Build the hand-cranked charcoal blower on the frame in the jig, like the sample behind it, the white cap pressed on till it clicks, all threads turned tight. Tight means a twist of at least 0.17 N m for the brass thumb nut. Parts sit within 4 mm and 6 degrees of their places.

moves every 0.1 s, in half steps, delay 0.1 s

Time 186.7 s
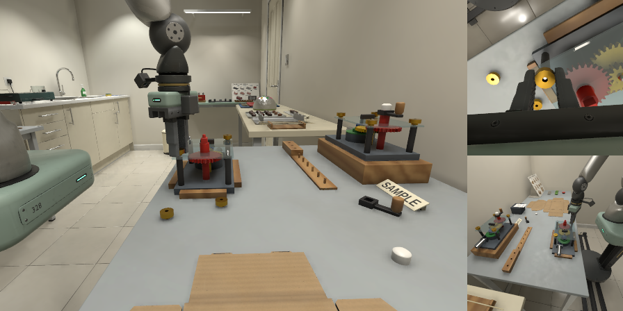C515 R469535376500600500543500590023e419406352

R499500502500618500493
R499500502500618500504
R501500503500618500500
R502500501500616500500
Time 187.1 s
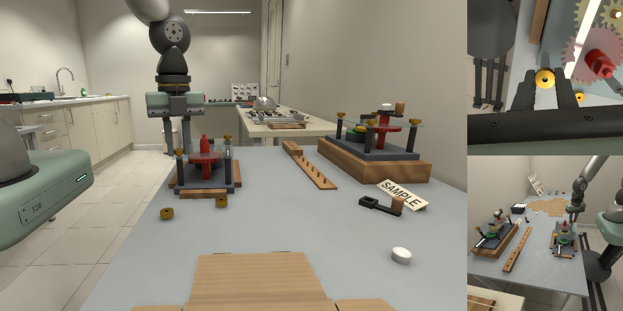C515 R469535376500600500597500525022e418405354

R502500501498616499500
R502500501498618499500e494500519
R502500501500618500500
R502500501500616500500
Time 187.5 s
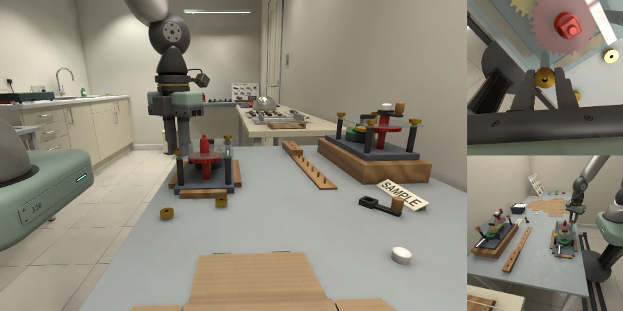C515 R469535376500600500580500440022e417405357

R502500501500616500500
R502500501500616500500
R502500501500616500500
R502500501500618500500
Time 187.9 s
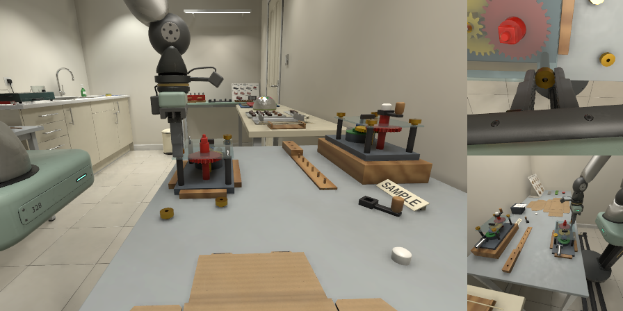C515 R469535376500600500504500400022e416405360

R503500499500618500500
R503500499498618499500
R503500499498616499500
R503500499500616500500
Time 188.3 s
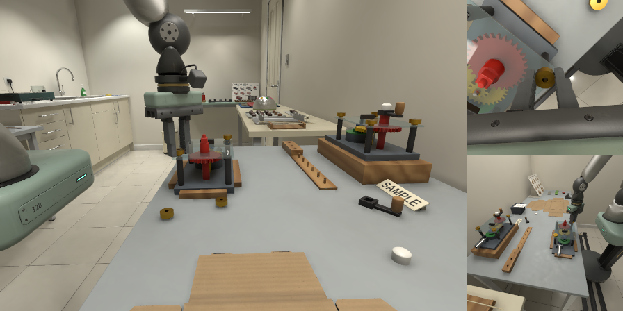C515 R469535376500600500424500435022e415406362

R501500498500618500500
R501500498500618500500e491504525
R501500498500616500500
R501500498500616500500
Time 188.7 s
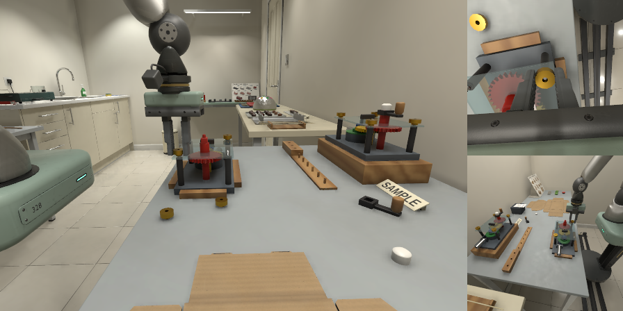C515 R469535376500600500402500519022e413406366

R500500500500608500500
R500500500500566500500
R500500500499524502500
hold
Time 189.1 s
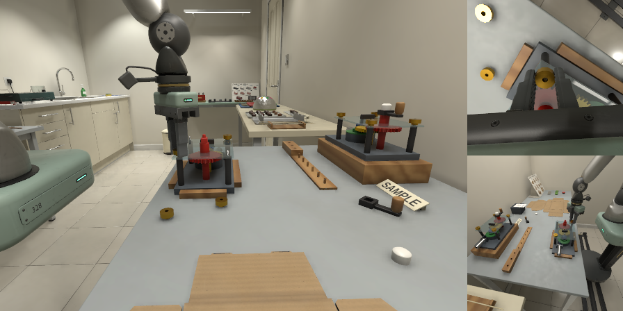C515 R469535376500600500440500580022e412407370

hold
R500500500500448500511
R500500500500398500500
R500500500500384500500
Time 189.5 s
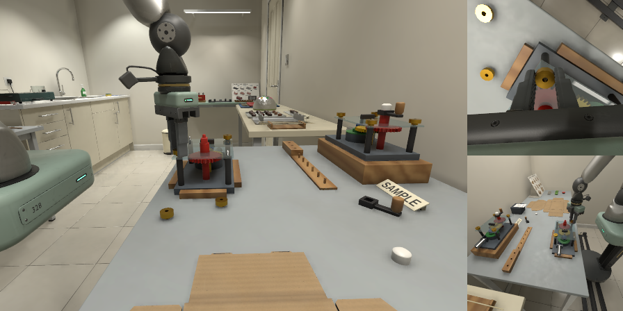C515 R469535376500600500429500571027e412407370

R500500500500384500500
R500500500500384500500
R500500500500384500500
R500500500500384500500
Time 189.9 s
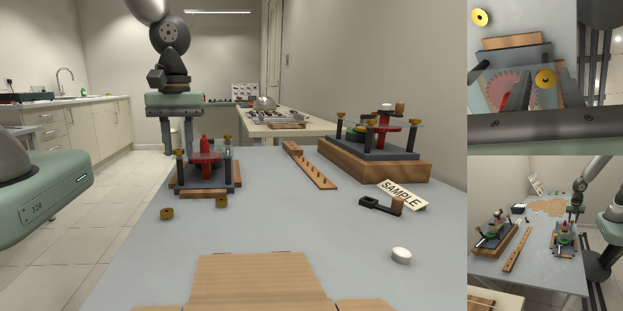C515 R469535376500600500401500489033e414406365

R500500500500382500500
R500500500502382501500
R500500500502384501500
R500500500500384500500
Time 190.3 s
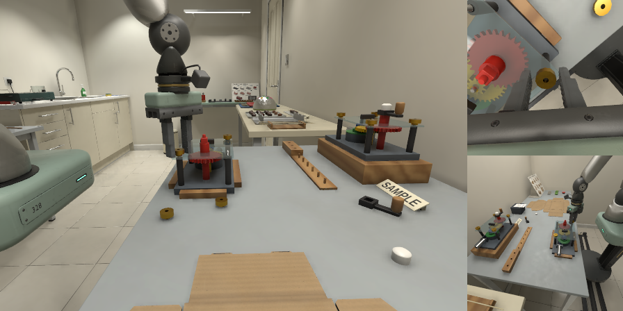C515 R469535376500600500447500415033e415406361

R500500500500384500500
R500500500500384500500
R500500500500384500500
R498500499500382500500
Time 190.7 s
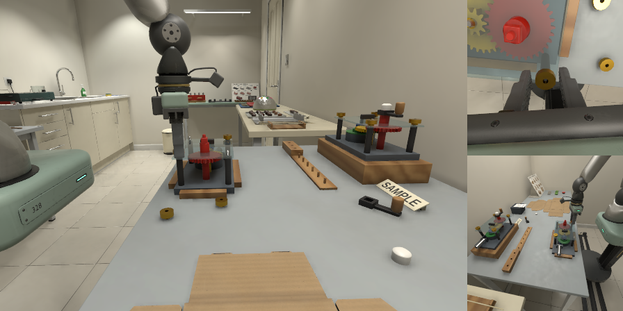C515 R469535376500600500532500405033e416405358

R501500498500382500500
R500500500500384500500
R500500500500384500500
R500500500500384500500
